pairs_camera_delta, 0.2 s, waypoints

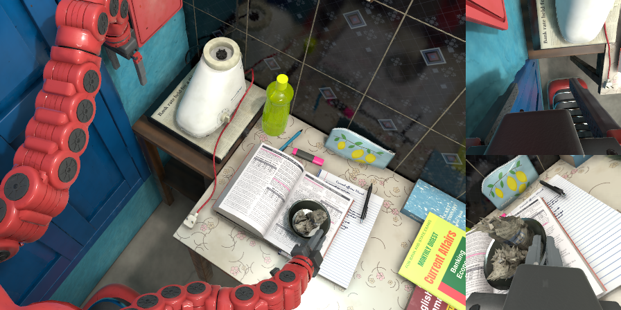R 245 227 1202, 49 -40 77, 44 88 17, 7. L -270 -216 1121, -1 43 90, 83 50 -23, 80. Camera 1250, 1 -43 -90

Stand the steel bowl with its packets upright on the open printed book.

R: rotation rx=+0.2 ry=-0.3 rz=-0.8 grip=+14 | L: position x=+10 y=-4 z=+2 rotation rx=+3.4 ry=+1.8 rz=+2.8 grip=-40
